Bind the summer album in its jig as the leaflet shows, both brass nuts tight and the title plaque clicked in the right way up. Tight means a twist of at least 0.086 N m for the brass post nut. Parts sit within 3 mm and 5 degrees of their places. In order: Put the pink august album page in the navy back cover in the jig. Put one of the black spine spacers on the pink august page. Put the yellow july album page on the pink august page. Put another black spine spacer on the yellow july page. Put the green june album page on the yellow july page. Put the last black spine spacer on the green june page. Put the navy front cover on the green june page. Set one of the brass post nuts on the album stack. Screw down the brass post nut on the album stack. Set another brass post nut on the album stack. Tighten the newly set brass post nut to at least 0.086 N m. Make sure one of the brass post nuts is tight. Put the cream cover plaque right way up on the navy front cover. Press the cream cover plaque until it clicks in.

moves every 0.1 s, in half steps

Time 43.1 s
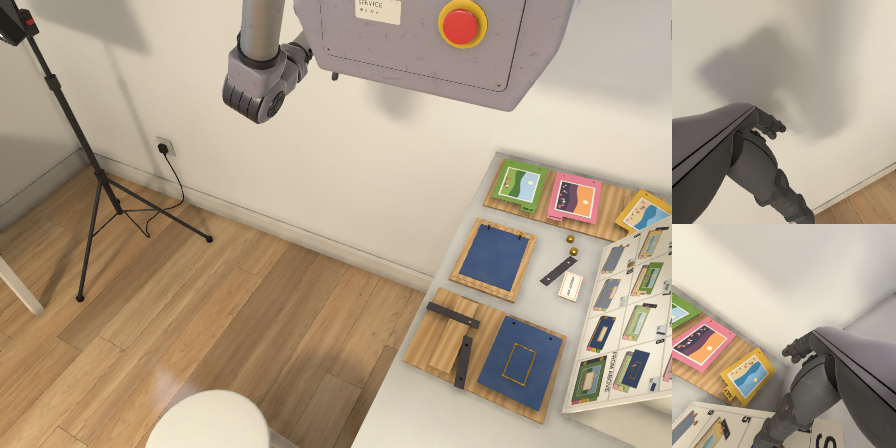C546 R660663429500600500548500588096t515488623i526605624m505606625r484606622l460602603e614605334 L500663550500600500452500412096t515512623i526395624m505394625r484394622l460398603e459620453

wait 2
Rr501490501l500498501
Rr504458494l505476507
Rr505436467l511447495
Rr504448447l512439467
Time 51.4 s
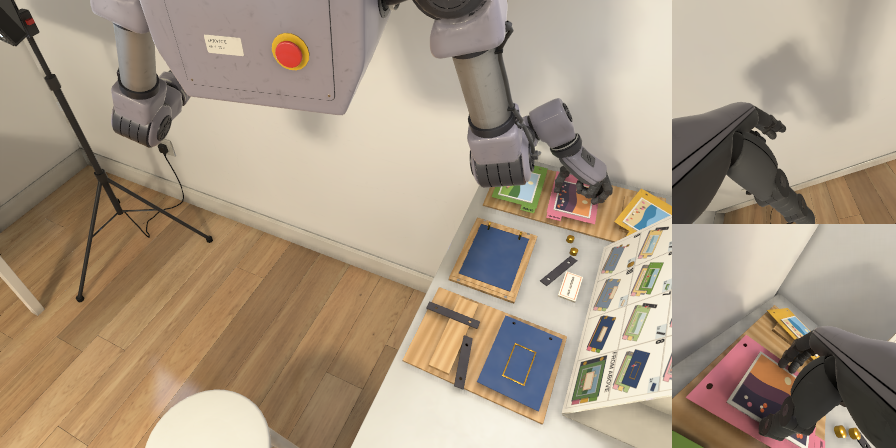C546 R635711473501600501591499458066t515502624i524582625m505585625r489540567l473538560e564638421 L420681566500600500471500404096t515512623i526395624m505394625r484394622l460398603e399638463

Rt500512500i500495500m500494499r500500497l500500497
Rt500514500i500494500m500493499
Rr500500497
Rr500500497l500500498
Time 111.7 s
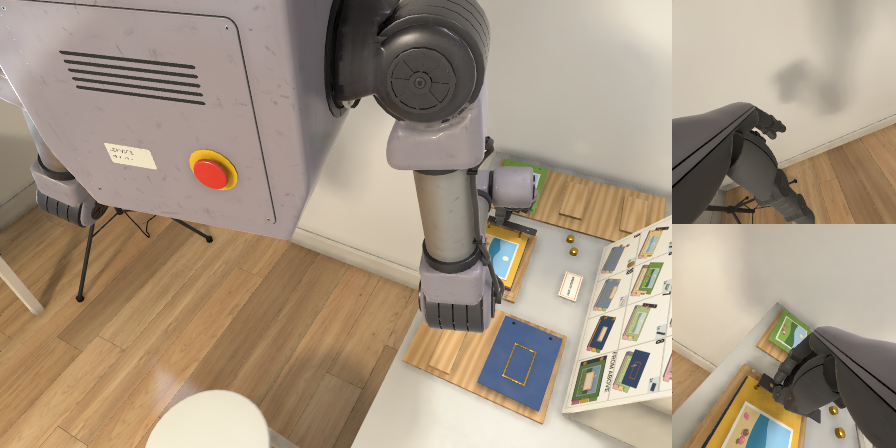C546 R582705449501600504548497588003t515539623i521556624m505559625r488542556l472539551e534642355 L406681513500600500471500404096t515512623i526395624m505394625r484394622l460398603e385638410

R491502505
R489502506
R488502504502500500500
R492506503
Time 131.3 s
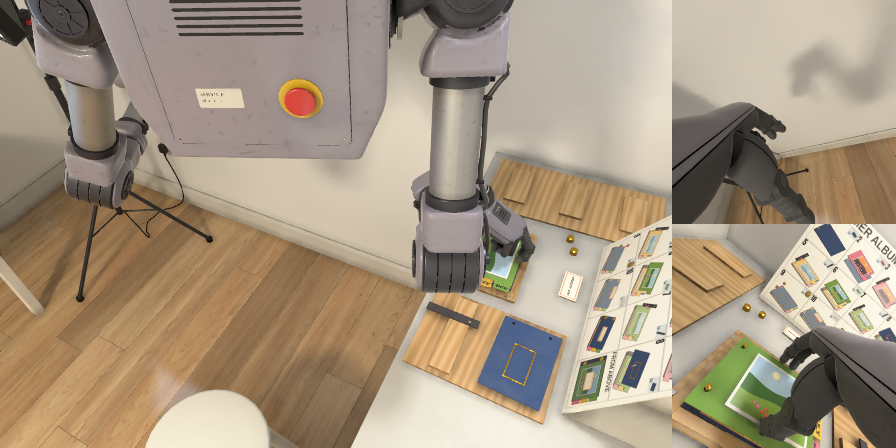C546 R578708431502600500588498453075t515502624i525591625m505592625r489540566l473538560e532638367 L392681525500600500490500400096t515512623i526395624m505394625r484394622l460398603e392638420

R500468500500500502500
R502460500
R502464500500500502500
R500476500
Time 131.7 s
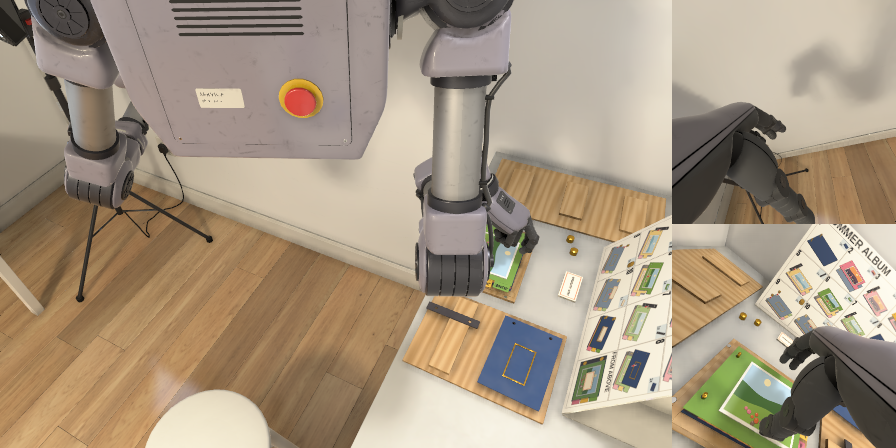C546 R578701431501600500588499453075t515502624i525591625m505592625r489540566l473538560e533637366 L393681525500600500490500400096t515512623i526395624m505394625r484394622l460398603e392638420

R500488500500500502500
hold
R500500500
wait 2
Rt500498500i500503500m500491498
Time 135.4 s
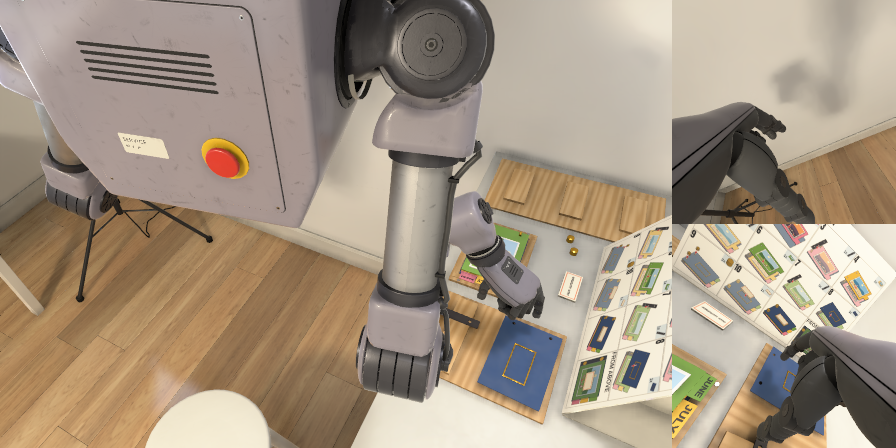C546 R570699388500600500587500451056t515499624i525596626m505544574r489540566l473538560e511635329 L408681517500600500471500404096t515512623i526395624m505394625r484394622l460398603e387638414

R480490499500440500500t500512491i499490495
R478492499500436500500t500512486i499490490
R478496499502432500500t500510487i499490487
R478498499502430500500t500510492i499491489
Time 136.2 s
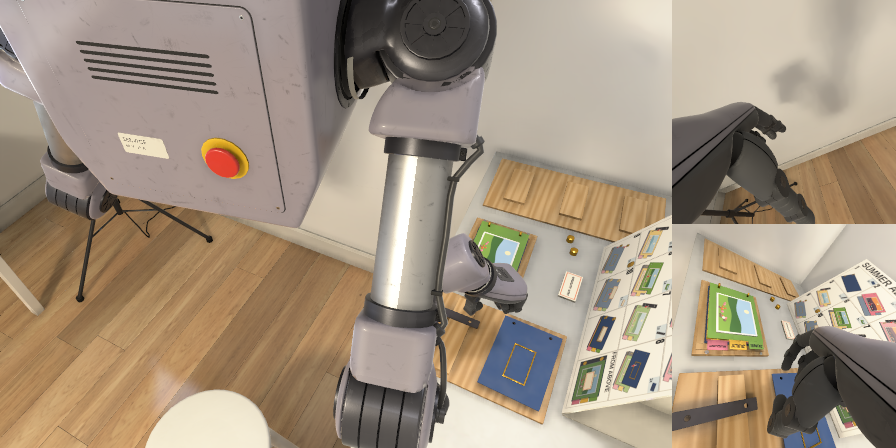C546 R561698388500600500590500544018t515523608i523570609m505544574r489540566l473538560e507621308 L408681517500600500471500404096t515512623i526395624m505394625r484394622l460398603e387638414

R482514498500442500500t500501499i500499499m500500499r500500499l500500499
R486514500502452502500t500497500i500499500m500500501r500499500l500499500
R490512499502464502500t500501500i500498500r500500501l500500501
R494508499500476500500m500499500r500501500l500500501
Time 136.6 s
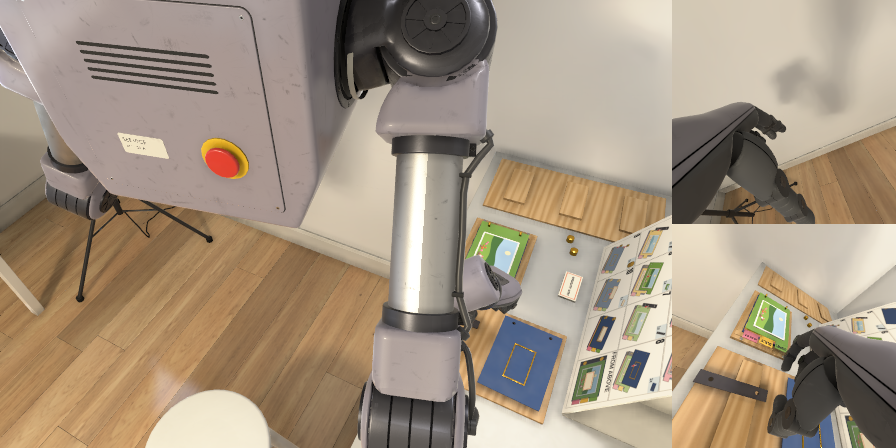C546 R558701388500600500568500574019t515522608i523569609m505544574r489540566l473537560e512617303 L408681517500600500471500404096t515512623i526395624m505394625r484394622l460398603e387638414

R496504501500488500500t501505499i500496499m500500497r500501498l500501498
Rt500502500i500500501m500500499r500500499l500500499
Rt500502500i500498500
Rt500499501i500502501m500500502r500500501l500500501
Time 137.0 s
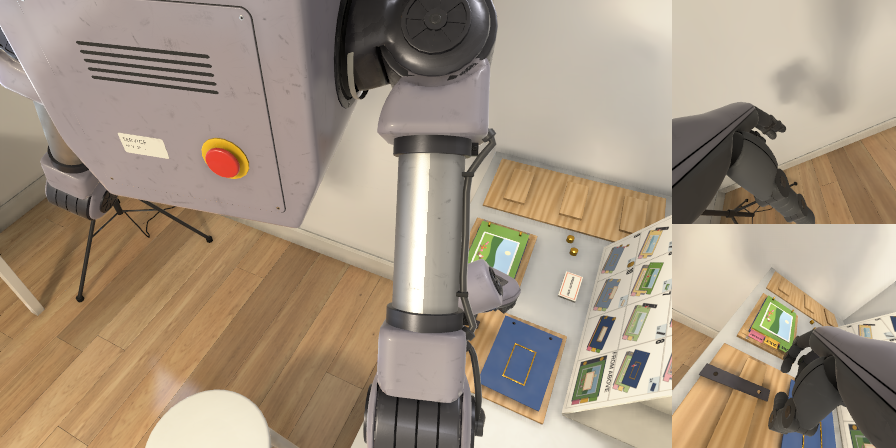C546 R557702388500600500563500577014t516526608i523567610m505544573r489540565l473537559e513617303 L408681517500600500471500404096t515512623i526395624m505394625r484394622l460398603e387638414

R498502500i500501500r500500501
R491512507t500499500
R484526514
R477540521500498500500
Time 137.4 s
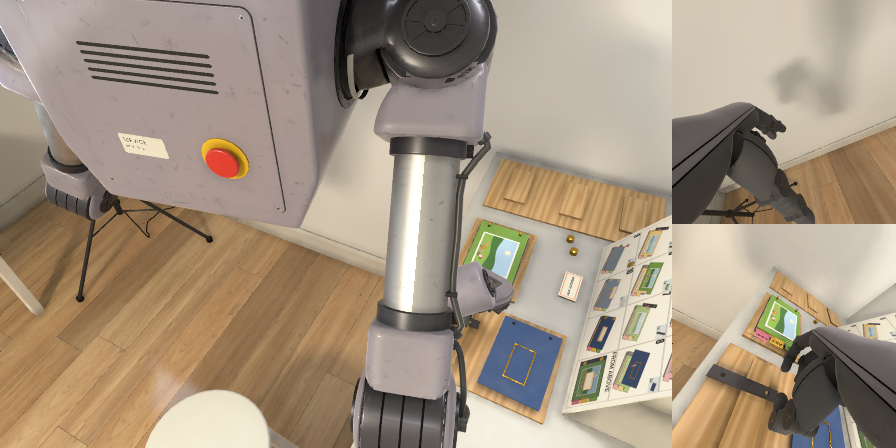C546 R555706390500600500563500577016t516525608i523568610m505544574r489540566l473538559e510619305 L408681517500600500471500404096t515512623i526395624m505394625r484394622l460398603e387638414

R475548522
R482546517
R491540507
R498528500
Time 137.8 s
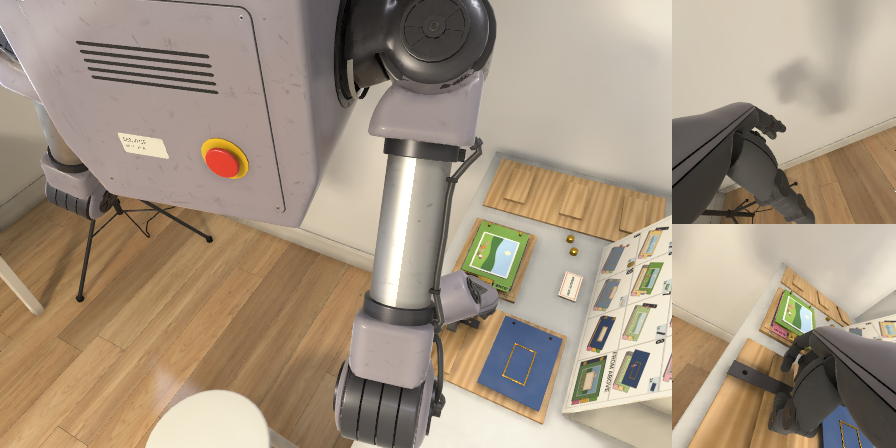C546 R551714393500600500563500578016t516525608i523568610m505544574r489540566l473538559e506624312 L408681517500600500471500404096t515512623i526395624m505394625r484394622l460398603e387638414

R500518500
hold
hold
Rt500502500i500498500
Rt500505500i500495500
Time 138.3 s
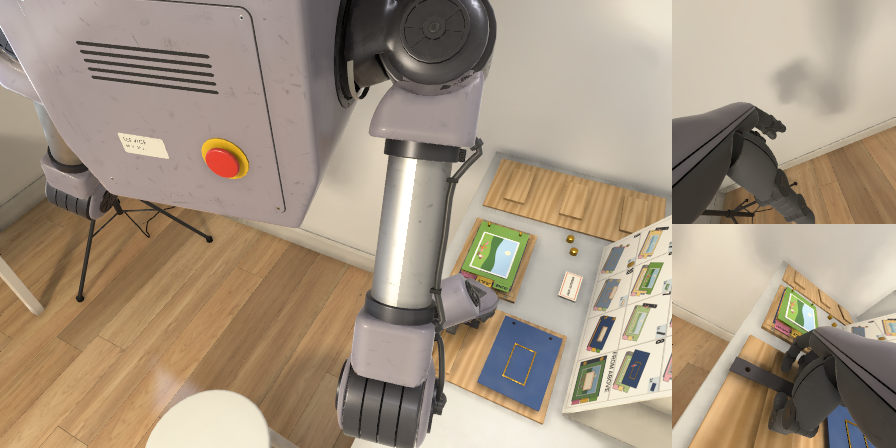C546 R551716393500600500563500578014t516526608i523567610m505544574r489540566l473538559e507624312 L408681517500600500471500404096t515512623i526395624m505394625r484394622l460398603e387638414

hold
Ri500495500
Ri500495500
Rt500501500i500495500
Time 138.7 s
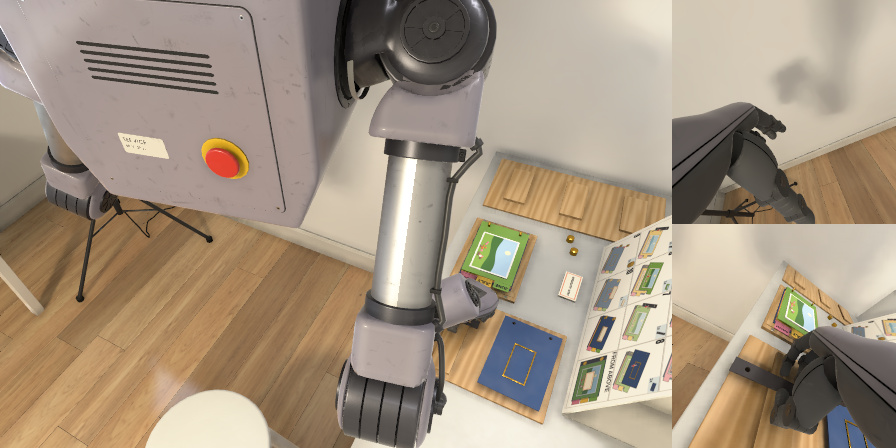C546 R551716393500600500563500578007t516530608i522560610m505544574r489540566l473538559e507624312 L408681517500600500471500404096t515512623i526395624m505394625r484394622l460398603e387638414

Rt500502500i500495500
Rt500503500i500495500
Rt500499500i500499500
Rt500502499i500498498m500500499r500500499l500500499
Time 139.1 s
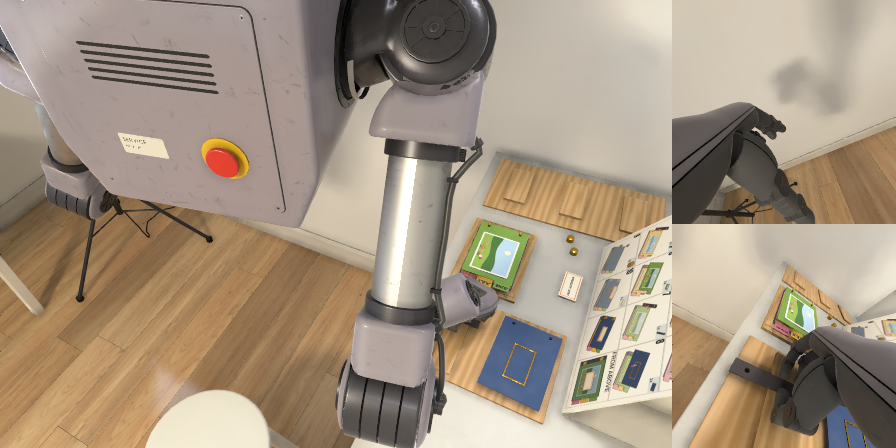C546 R551716393500600500563500578005t516530609i522558610m505544574r489540566l473538559e507624312 L408681517500600500471500404096t515512623i526395624m505394625r484394622l460398603e387638414

Rt501504498i500497497m500500497r500500497l500500497
hold
Rt501506498i500494498m500500497r500500497
Rm500500497r500500497l500500498
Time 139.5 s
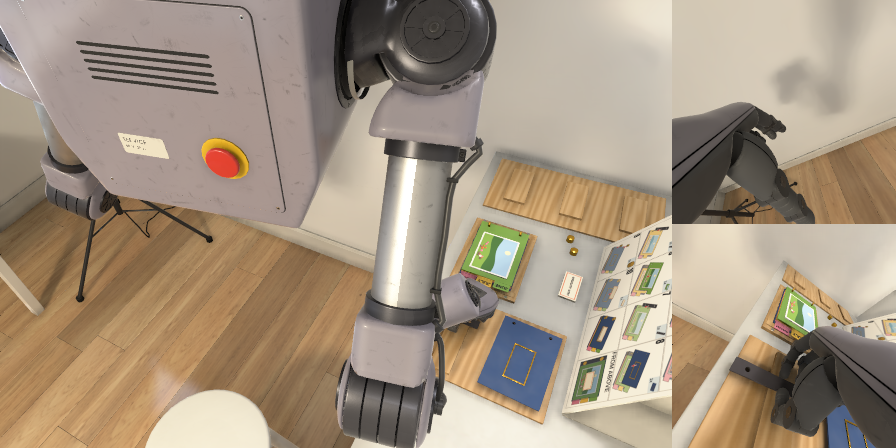C546 R551716393500600500563500578005t516531608i522558609m505544571r489540563l473538557e507624312 L408681517500600500471500404096t515512623i526395624m505394625r484394622l460398603e387638414

Rm500500497l500500498
Rm500500497r500500497l500500498
R500498500m500500497r500501497l500500498
R500494500
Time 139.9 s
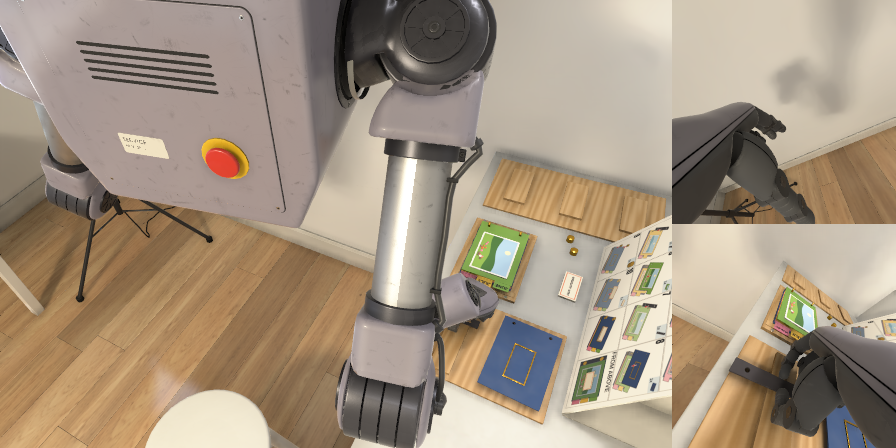C546 R551716393500600500563500578005t516530609i522557610m505544567r488541559l473538554e507624312 L408681517500600500471500404096t515512623i526395624m505394625r484394622l460398603e387638414

R500486500m500500497r500501497l500501498
R500480500
R500472500m500500497r500501498l500501498
R500468500
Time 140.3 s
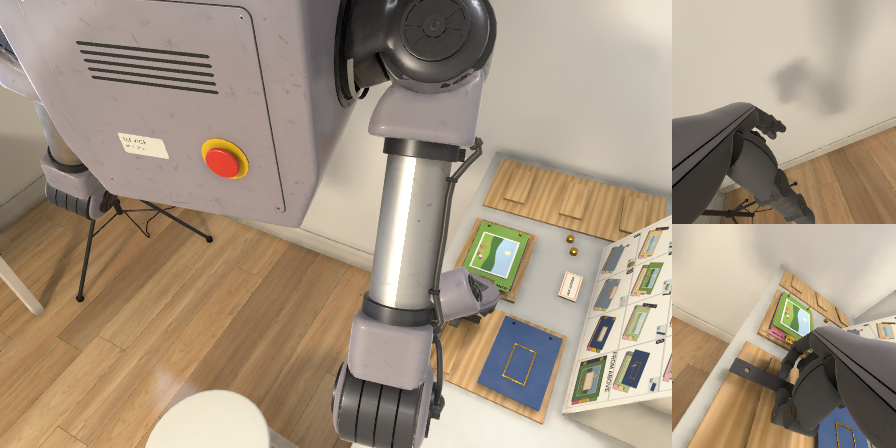C546 R551711393500600500563500578005t516530609i522557610m505544564r488542556l473539552e506623311 L408681517500600500471500404096t515512623i526395624m505394625r484394622l460398603e387638414

R500458500
R502454502m500501499r500501499l500501499
R514466516
R531482534
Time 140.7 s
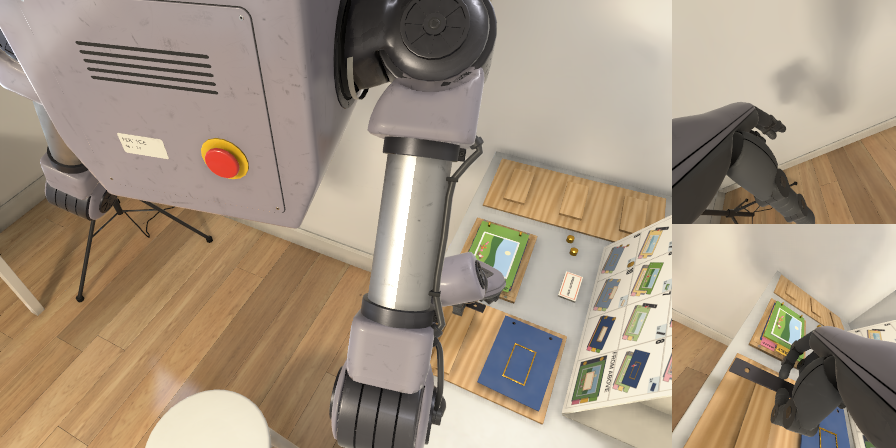C546 R553703395500600500563500578006t516530609i522557610m505545563r488543555l472540551e506621309 L408681517500600500471500404096t515512623i526395624m505394625r484394622l460398603e387638414

R548490556500498500500
R558490569
R563492574
R563494574
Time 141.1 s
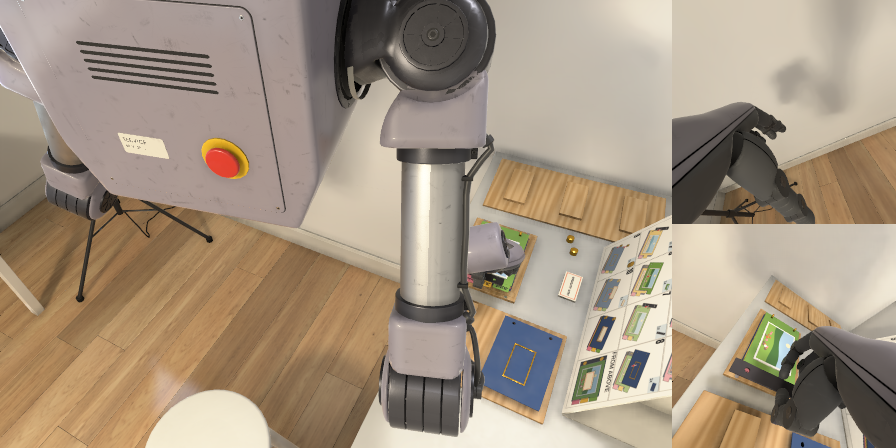C546 R566702409500600500562500578006t516530609i522557610m505545563r488543555l472540551e518629317 L408681517500600500471500404096t515512623i526395624m505394625r484394622l460398603e387638414

R563496574500500500500
R563500574
R563504574
R565506576
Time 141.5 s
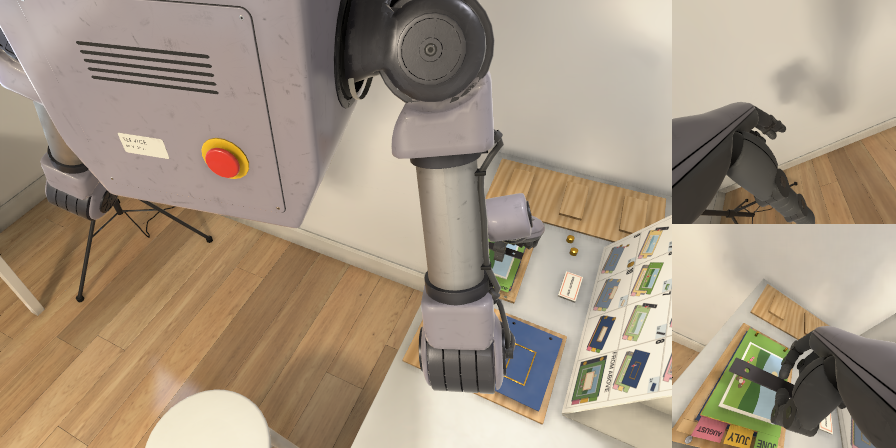C546 R579702425500600500562500578006t516530609i522557610m505545563r488543555l472540551e531636331 L408681517500600500471500404096t515512623i526395624m505394625r484394622l460398603e387638414

R563510574
R560512570
R553514563500498500500
R546512552
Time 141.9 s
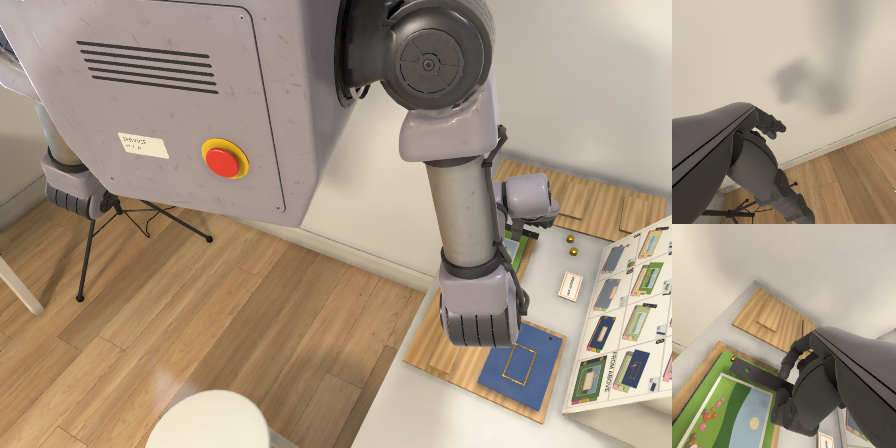C546 R592705439499600500561501579006t516530609i522557610m505545563r488543555l472540551e540640347 L408681517500600500471500404096t515512623i526395624m505394625r484394622l460398603e387638414

R536512539
R524508527
R510504515
hold
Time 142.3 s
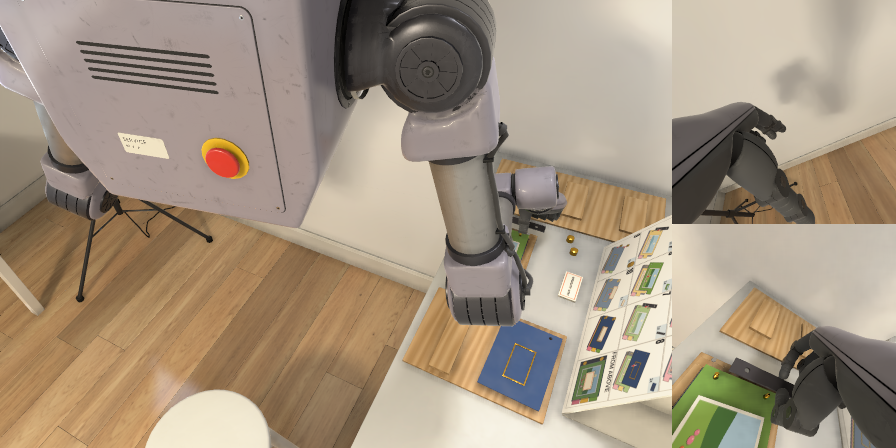C546 R596706445499600500561501579006t516530609i522557610m505545563r488543555l472540551e543640355 L408681517500600500471500404096t515512623i526395624m505394625r484394622l460398603e387638414

hold
hold
R498502500
R494504501502500500500
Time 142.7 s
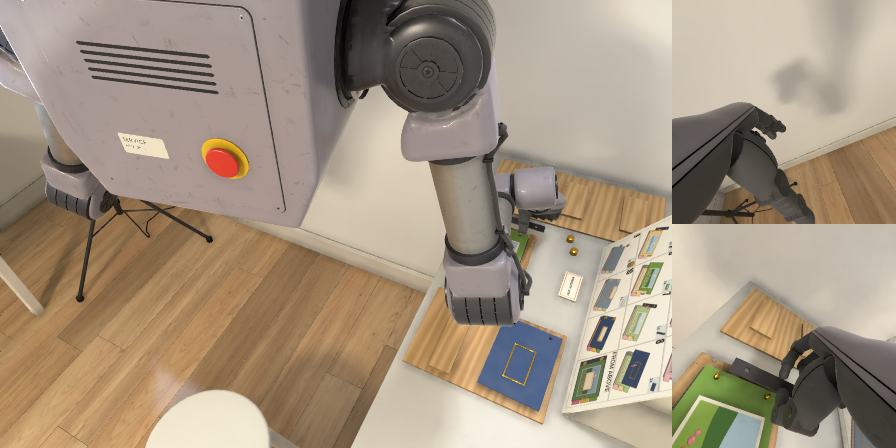C546 R596706445500600500561500579006t516530609i522557610m505545563r488543555l472540551e543641356 L408681517500600500471500404096t515512623i526395624m505394625r484394622l460398603e387638414

R490504501
R488506502
R490504503
R490504503
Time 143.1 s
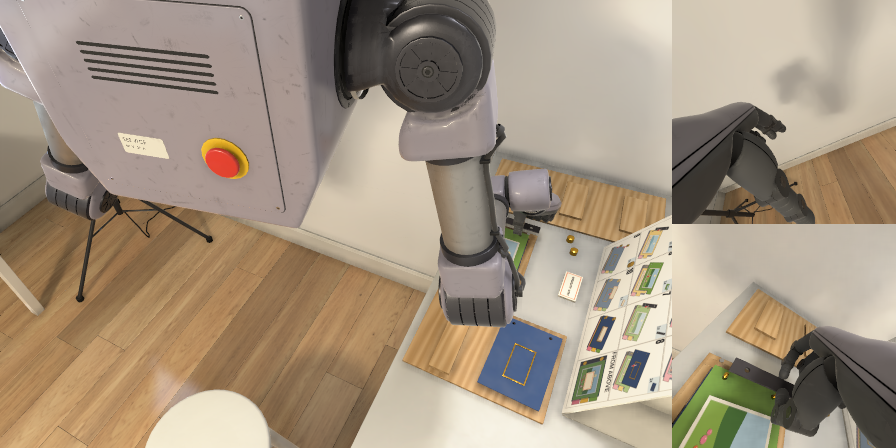C546 R593707445500600501561500579006t516530609i522557610m505545563r488543555l472540551e541641356 L408681517500600500471500404096t515512623i526395624m505394625r484394622l460398603e387638414

R490504501502498500500
R488506502
R488506502
R490504503502500500500
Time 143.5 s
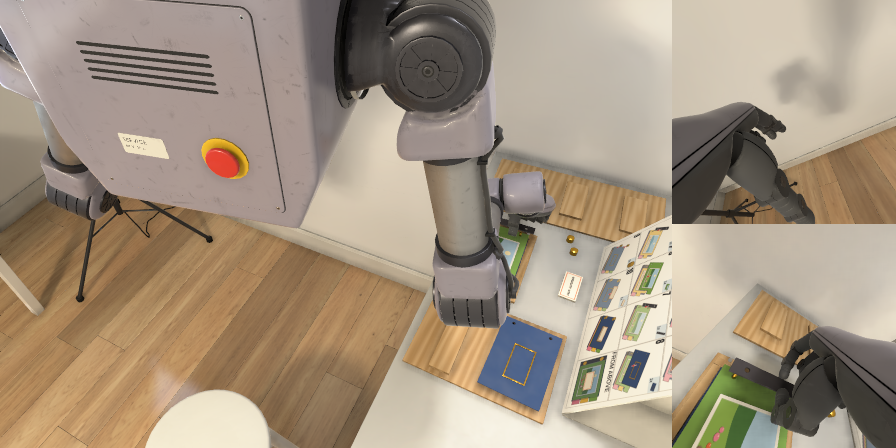C546 R591708446500600502561499579006t516530609i522557610m505545563r488543555l472540551e539642356 L408681517500600500471500404096t515512623i526395624m505394625r484394622l460398603e387638414

R492504503
R492506501
R492508501
R494510501
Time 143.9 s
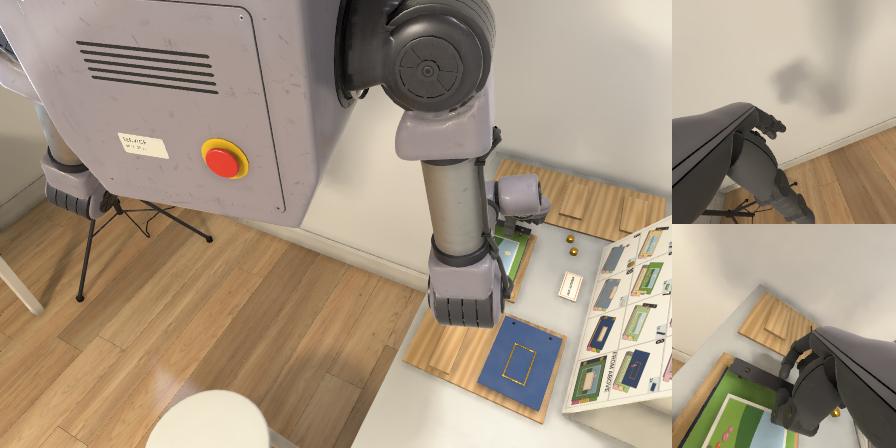C546 R589710446500600502561498579006t516530609i522557610m505545563r488543555l472540551e538642356 L408681517500600500471500404096t515512623i526395624m505394625r484394622l460398603e387638414

R496508503
R498506502
R500504500
R499504496
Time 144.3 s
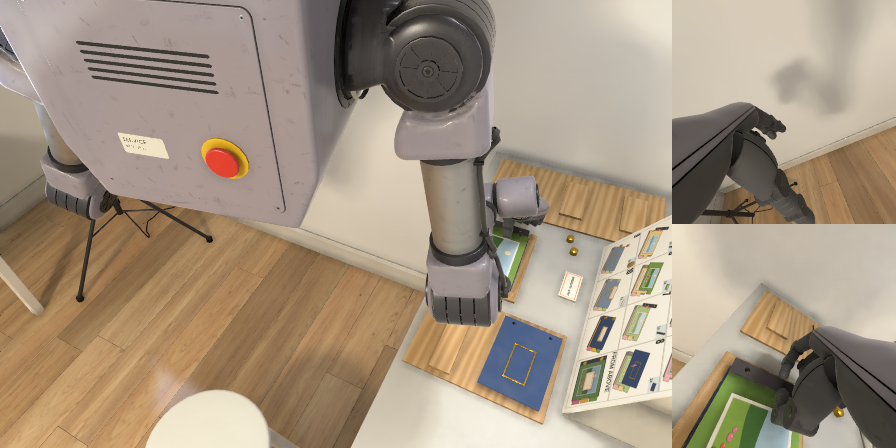C546 R589711446500600502561498579006t516530609i522557610m505545563r488543555l472540551e537642357 L408681517500600500471500404096t515512623i526395624m505394625r484394622l460398603e387638414

R502502498
R502502502
hold
R496502501
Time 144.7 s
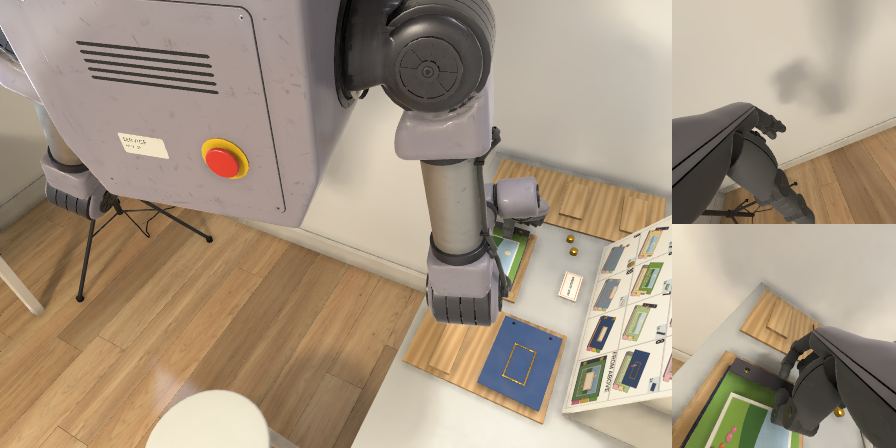C546 R589712446500600502561498579006t516530609i522557610m505545563r488543555l472540551e537642357 L408681517500600500471500404096t515512623i526395624m505394625r484394622l460398603e387638414

R498504498
R502504498
R502502500
R501502504
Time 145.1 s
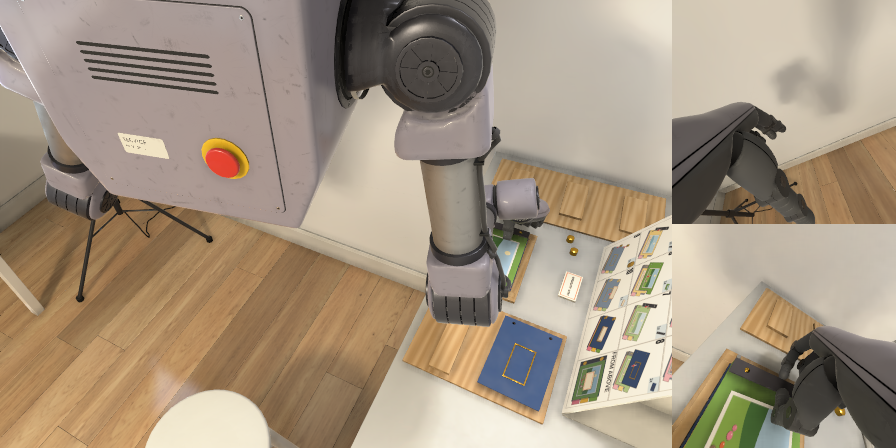C546 R589712446500600502561498579006t515530609i522557610m505545563r488543555l472540551e537642357 L408681517500600500471500404096t515512623i526395624m505394625r484394622l460398603e387638414

R498502502
R498502498
R500502498
R502502500
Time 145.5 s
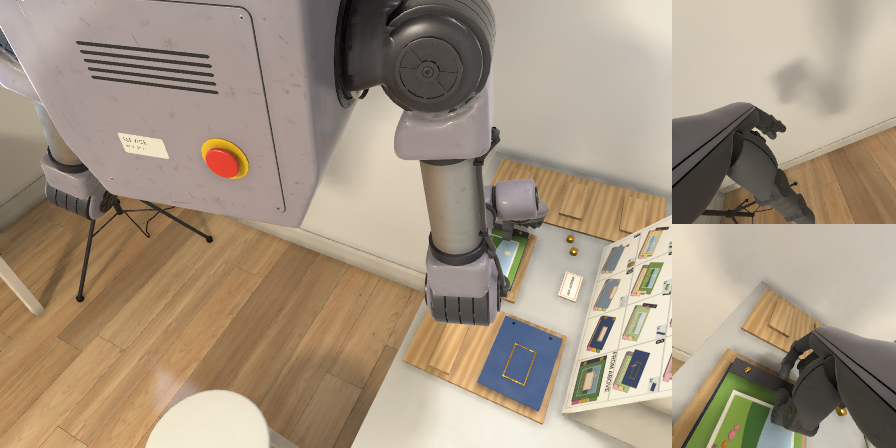C546 R589713446500600502561498579006t515530609i522557610m505545563r488543555l472540551e537642357 L408681517500600500471500404096t515512623i526395624m505394625r484394622l460398603e387638414

R502502502
R498502500
hold
R502502498
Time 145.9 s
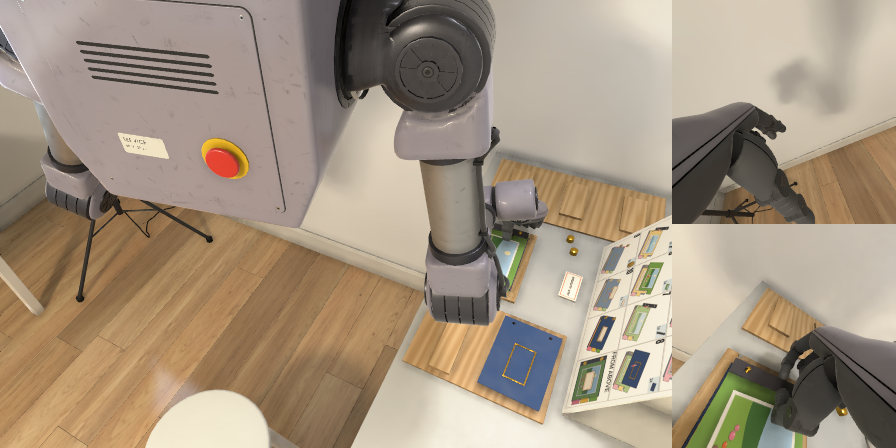C546 R589713446500600502561498579006t515530609i522557610m505545563r488543555l472540551e537642357 L408681517500600500471500404096t515512623i526395624m505394625r484394622l460398603e387638414

R502502500
R500502502
R498502502
R500504500
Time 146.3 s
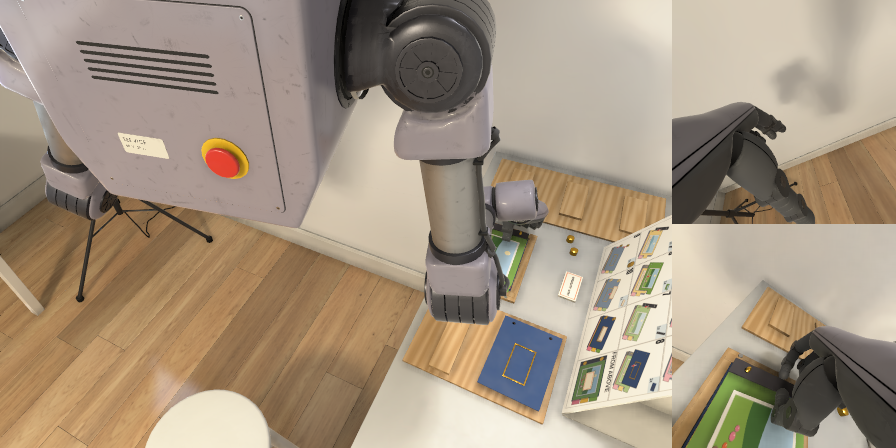C546 R589714446500600502561498579006t515530609i522557610m505545563r488543555l472540551e537642358 L408681517500600500471500404096t515512623i526395624m505394625r484394622l460398603e387638414

hold
R500502500
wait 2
Rt501505498
Rt501502499i500498498
Rt500499500i500501500
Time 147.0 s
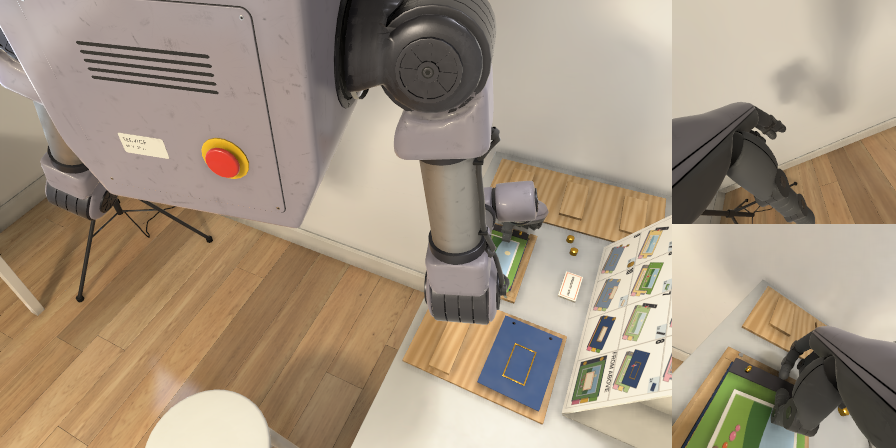C546 R589714446500600502561498579006t516530609i522557610m505545563r488543555l472540551e537642358 L408681517500600500471500404096t515512623i526395624m505394625r484394622l460398603e387638414

hold
Rt500499500
Rt500497500i501505500m500499503r500499503l500499502
Rt500495500i501508500m500499507r500497506l500499504
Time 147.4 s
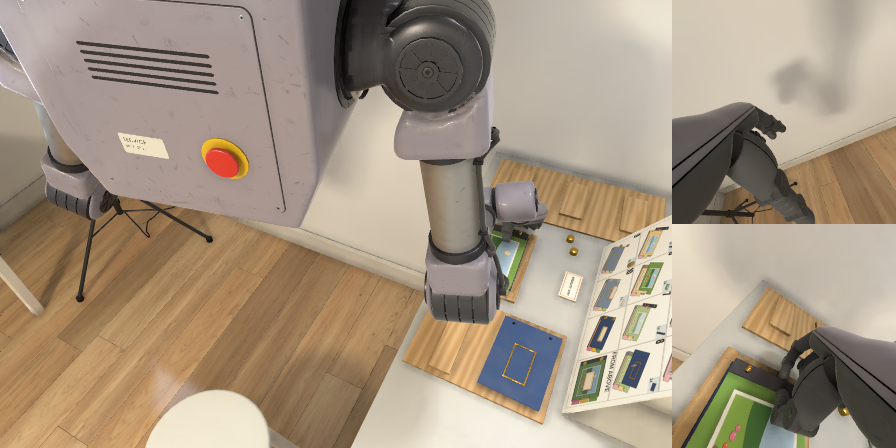C546 R589714446500600502561498579008t516529609i522559610m505544563r488543556l472540551e537642358 L408681517500600500471500404096t515512623i526395624m505394625r484394622l460398603e387638414

Rt500497500m500499509r500497507l500499505
Rt500499500r500498506l500499505
Rm500500505r500500505l500499504
Rl500499503
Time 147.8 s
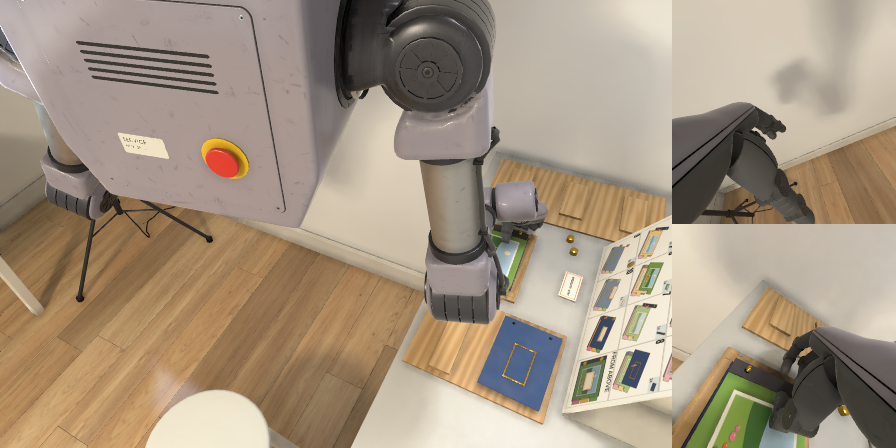C546 R589714446500600502561498579013t516526609i523566610m505543572r489540563l473538556e537642358 L408681517500600500471500404096t515512623i526395624m505394625r484394622l460398603e387638414

R500494500l500500502
R500486500r500500501
R504474497t500501500l500500501
R509460493
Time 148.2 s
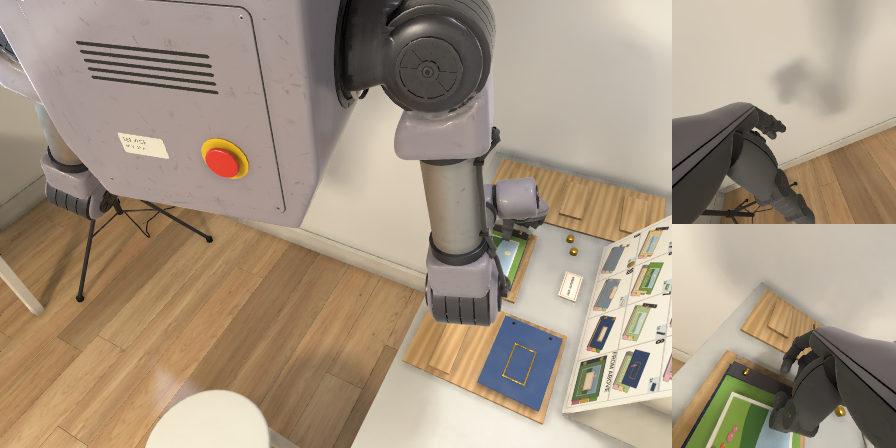C546 R589711446500600502561498579013t516526609i523566610m505543574r489540566l473538559e537642357 L408681517500600500471500404096t515512623i526395624m505394625r484394622l460398603e387638414

R516456488498500500500
R522458483
R522466485496500501500
R516474488
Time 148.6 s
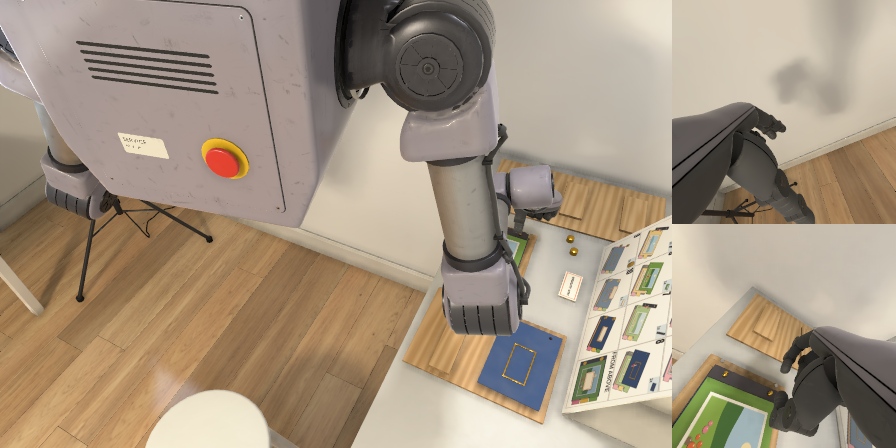C546 R593702443500600501561499579012t516527609i523566610m505543574r489540566l473538559e542640352 L408681517500600500471500404096t515512623i526395624m505394625r484394622l460398603e387638414

R509484495
hold
hold
R500500500
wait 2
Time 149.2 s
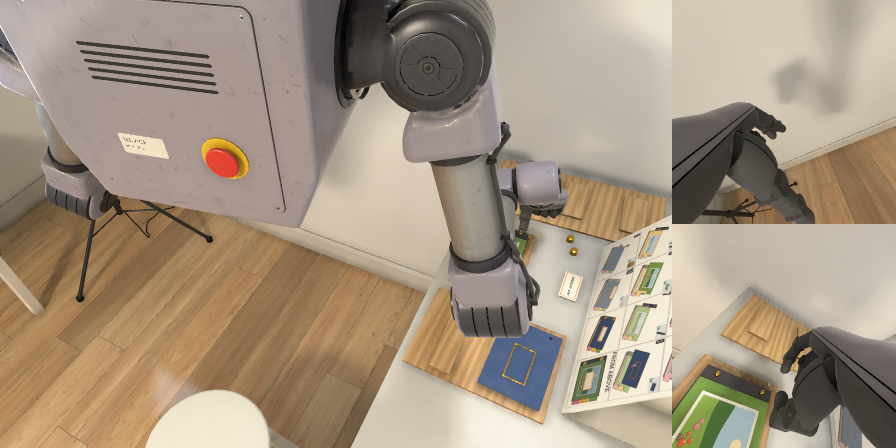C546 R595700442500600500561500579012t516527609i523566610m505543574r489540566l473538559e544639350 L408681517500600500471500404096t515512623i526395624m505394625r484394622l460398603e387638414

R502500500
hold
hold
hold
R496498484500510500500t500497500i500502500
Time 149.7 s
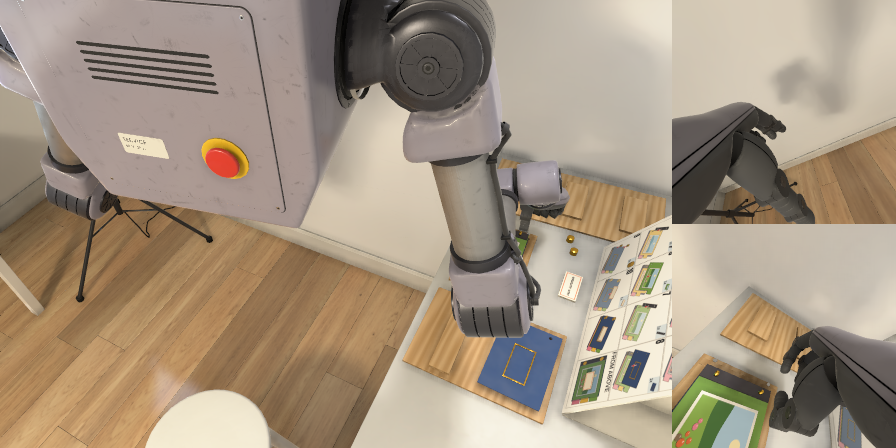C546 R595700442500600500561500579012t516527609i523566610m505543574r489540566l473538559e544639350 L408681517500600500471500404096t515512623i526395624m505394625r484394622l460398603e387638414

R489494465500520500500t500494500i501506500
R482494440500534500500t500491500i501509499
R477492422500546500500t500492500
R474492411500556500500
